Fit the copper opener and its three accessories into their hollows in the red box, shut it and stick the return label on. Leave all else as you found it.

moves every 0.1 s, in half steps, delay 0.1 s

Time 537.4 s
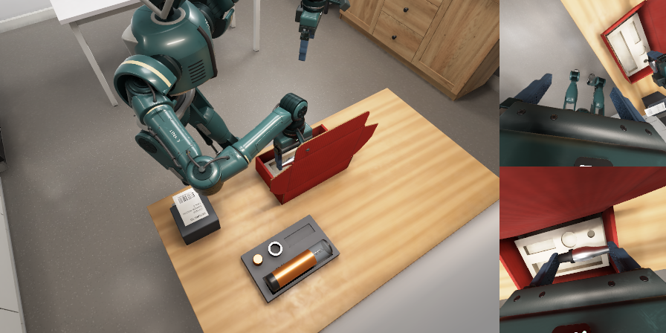C556 R533706391509598484413500450089e471664352 L540651461501600499466500406110e525611533

R613540539498498497500
R585550528
R553546514
R524530504
R506514499
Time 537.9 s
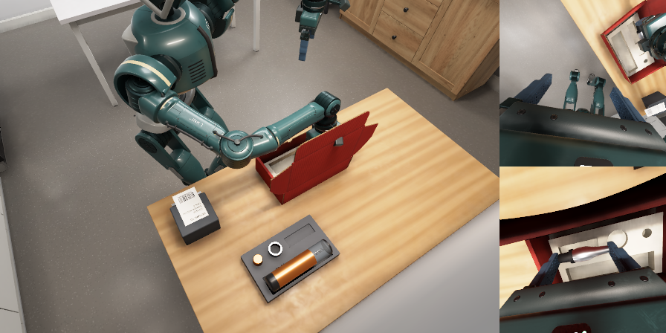C556 R558715400510598482414499449089e487666372 L540651461500600499466500406110e525611533

hold
hold
hold
R500502500
R501506502
R502510503500498500500
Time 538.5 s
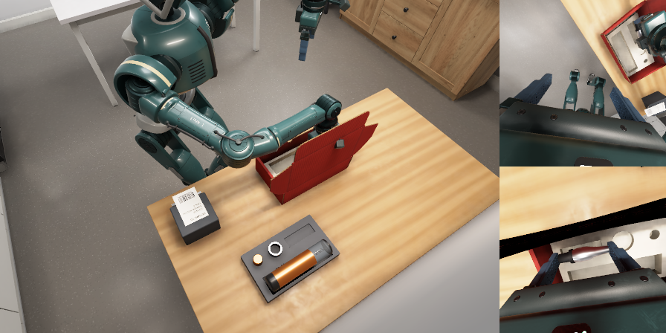C556 R559717400511598482414500449089e487667373 L540651461500600499466500406110e525612533

R502512503
R502510503
R500510504
R500510504500498500500
R502510503
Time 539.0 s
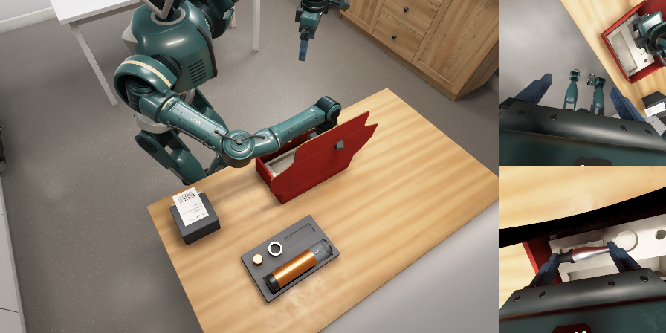C556 R559720401511598482414500448089e488668373 L540651461500600499466500406110e525612533

R501510502
R501512502
R500512500
R500510500
R500510500
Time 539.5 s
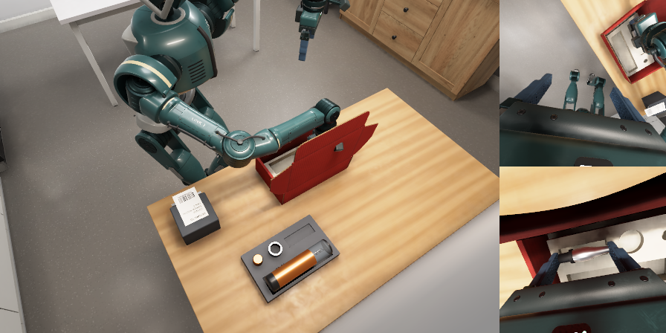C556 R560723402511598482415500447089e488669374 L540651461500600499466500406110e525612533

R500512500
R500510500
hold
R500500500500500500500
hold
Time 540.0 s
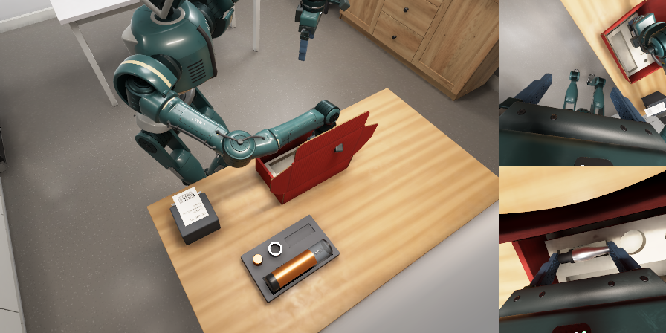C556 R560725402511598482415500448089e488670375 L540651461501600499466500406110e525611533

hold
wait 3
R500500500500500500510
hold
hold
hold
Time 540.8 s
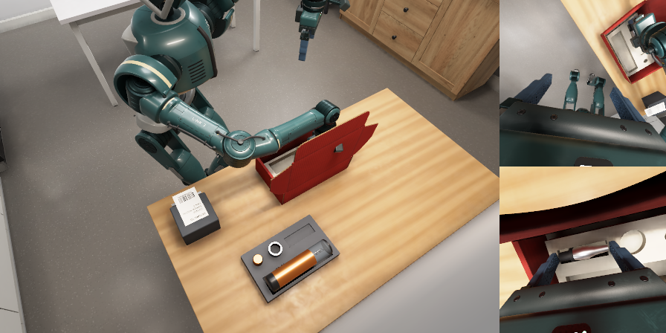C556 R560724402511598482415500448099e488669375 L540651461500600499466500406110e525612533

hold
R499488498501504497500
R495468499501508497500
R470450490502518496500
R436444480504532495500
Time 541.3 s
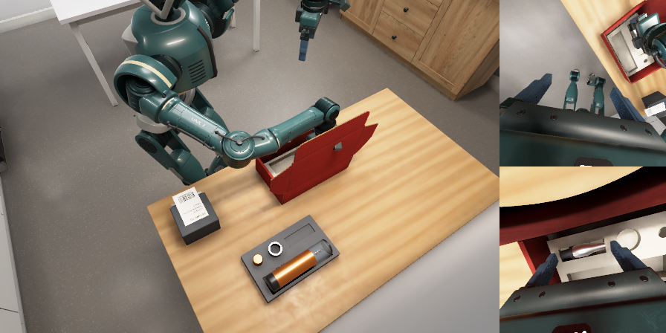C556 R559720402511598482413501451099e488668373 L540651461500600499466500406110e525612533

R407446468506536494500
R392452461504536495500
R385460458504534495500
R382466457504534495500e415480423
R380472454504534495500e406476426
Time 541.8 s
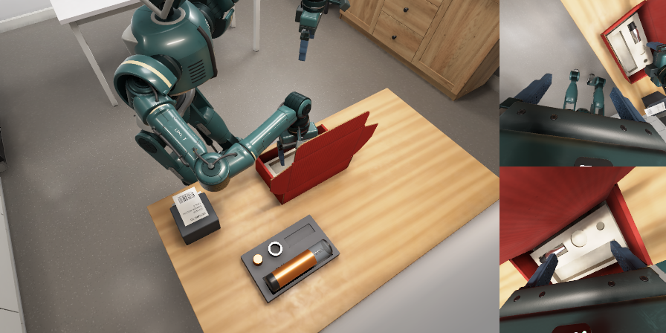C556 R532708392512598483402509481099e472666354 L540651461500600499466500406110e525612533

R380476449504536495500e400480437
R383480443504536495500
R385484439504538495500
R392486428504540495500
R402488417504542495500
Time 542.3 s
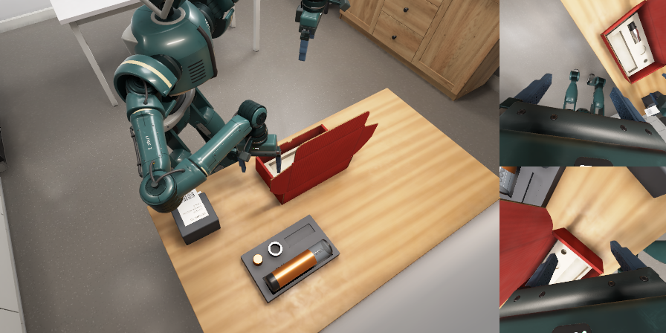C556 R499702375512598482403516518099e436660335 L540651461500600499466500406110e525611533

R434488404504544495500
R476490395506544494500
R522496390506540494500
R556502393504534495500
R579506400502528496500
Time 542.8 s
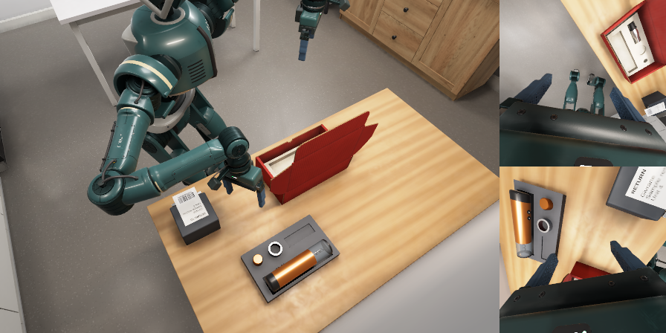C556 R496700348511598483418519553099e419656334 L540651461500600499466500406110e525611534

R588510406501526495500
R591518411501526495500
R594526412501524495500e582512511
R592534413501524495500
R589542415501526495500
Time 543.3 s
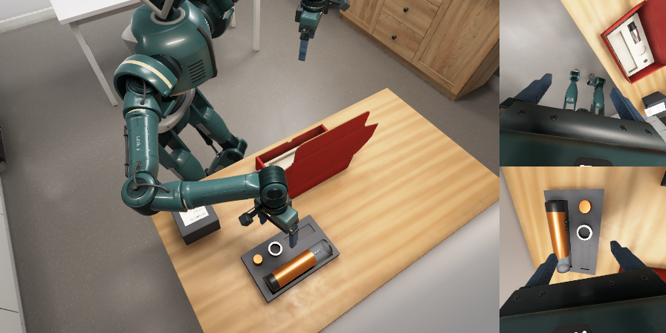C556 R520705324511598484433520572099e439660336 L540651461501600499466500406110e525611533

R571550433501526495500
R548554456500524496500
R527542479498518497500
R512522493
R504508500
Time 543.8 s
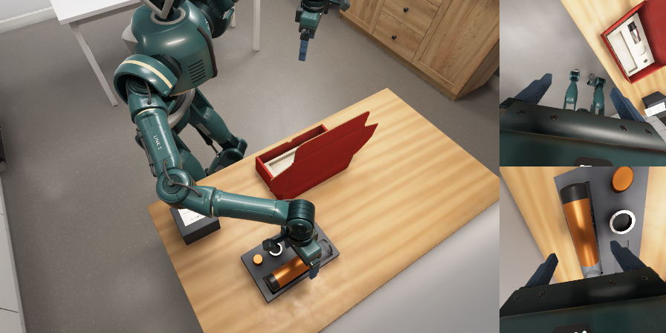C556 R532715313511598483448520583099e452664341 L540651461500600499466500406110e525611534

R501504502
hold
hold
R500502500502500499460
R500518500502500499460
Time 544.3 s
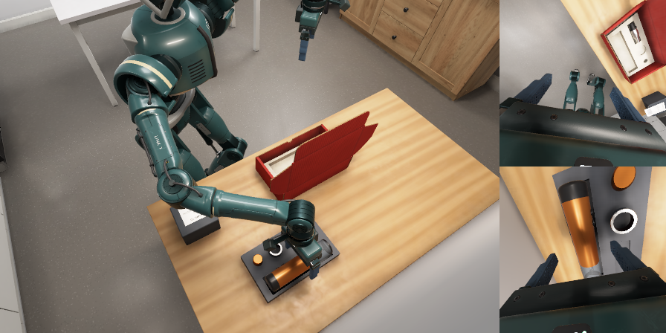C556 R532716313511598483448521583096e452664341 L540651461500600499466500406110e525611534

R499536498500500500462
R500546500
R500542500
R498526501
hold
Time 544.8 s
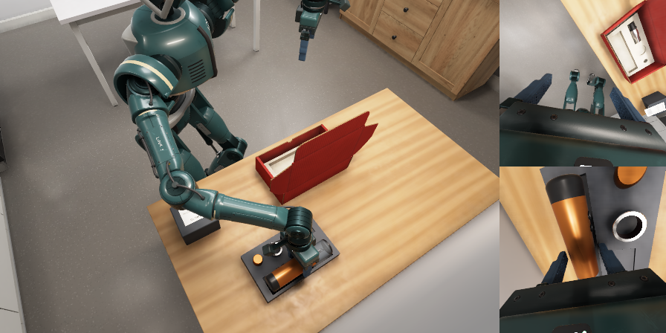C556 R532725313511598483448521583058e452667342 L540651461500600499466500406110e525611534

R500500500
hold
R500498500500500500477
hold
hold
hold
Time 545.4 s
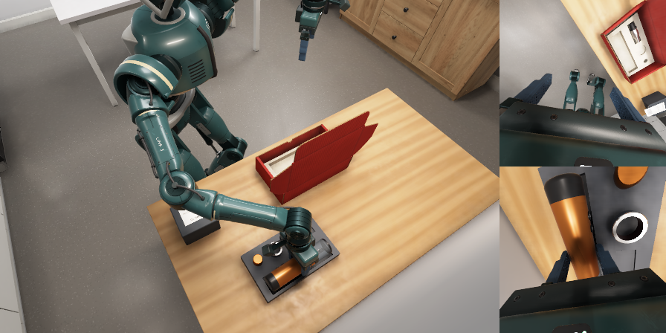C556 R532726313511598483448521583048e452668342 L540651461500600499466500406110e525611533

R500496500
R496474500
R486448504
R454430517503500501500
R418430531505500501500
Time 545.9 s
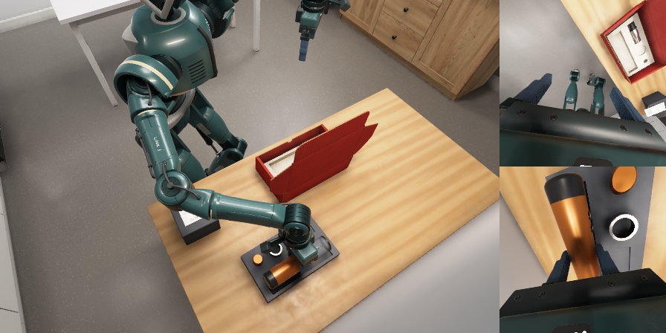C556 R529719314511598483448520583048e450666340 L541651461500600499466500406110e525611533

R393442540507500503500
R383456546505500504500
R380468552505500504500
R380474557508500505500
R385476568508500505500
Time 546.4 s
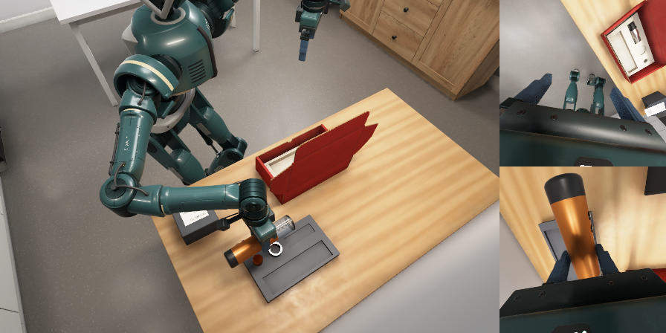C556 R497707327508599488448515584048e416657334 L540651461500600499466500406110e525611533

R396478580508502505500
R426482597509502506500
R463484612509500506500
R509488619508500505500
R549490618507500503500
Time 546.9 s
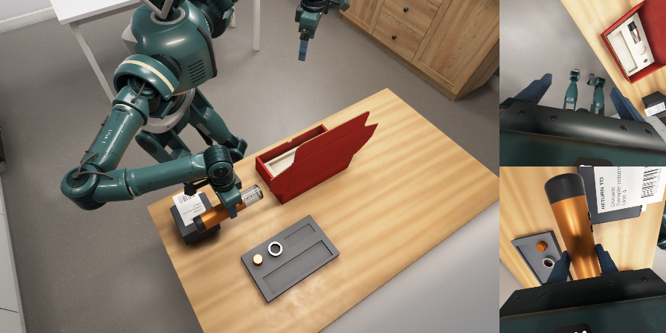C556 R480702350504600493448508585048e404652336 L540651461500600499466500406110e525611533

R576490613505500501500e628538490
R590490605505500501500e642532502
R596490596e648530520
R600494591503500501500e642526533
R603496587503500501500e635510544
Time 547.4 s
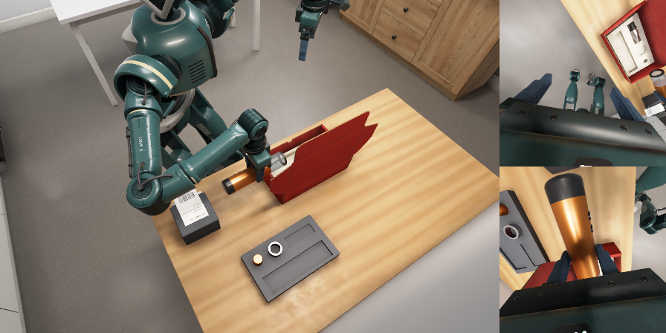C556 R505700380502600496448504585048e444662338 L540651461501600500466500406110e525611533

R604498586503500501500e622490550
R603502587504500500500e615488561
R599510585e604498570
R590532578503498501500e585512570
R576554571
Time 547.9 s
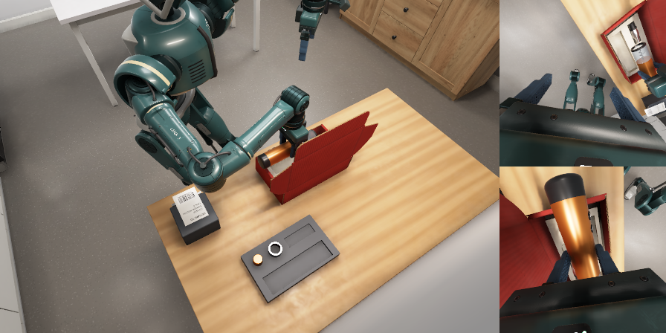C556 R529702400501600498448502585048e470661351 L540651461500600500466500406110e525611533

R549574545503500501500
R524578523
R508554505
R502524499
hold
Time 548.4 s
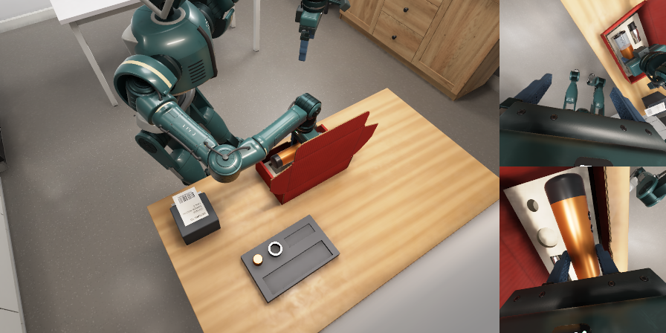C556 R538718409500600500448500585048e479668362 L540651461500600499466500406110e525611533

R499500498
hold
R500498500
hold
R498502501
R498508501
R498510501
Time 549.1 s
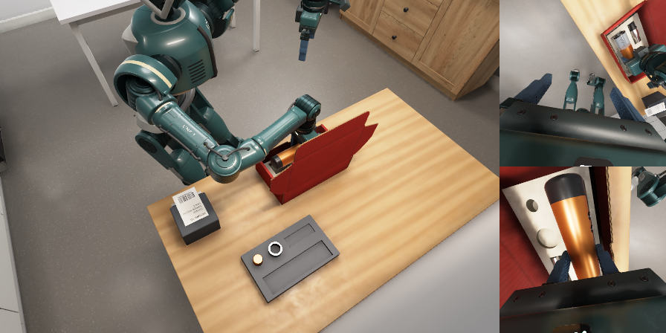C556 R538718409500600500448500585048e479669362 L541651461500600499466500406110e525611533

R500510500
R498510501
R498510501
R500508500
R500508500
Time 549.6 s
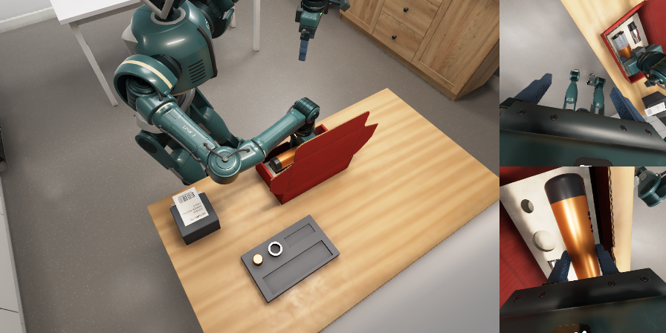C556 R538722409500600500448500585048e479670362 L540651461500600499466500406110e525611533

R500510500
R500510500
R500510500
R500508500
R499504498
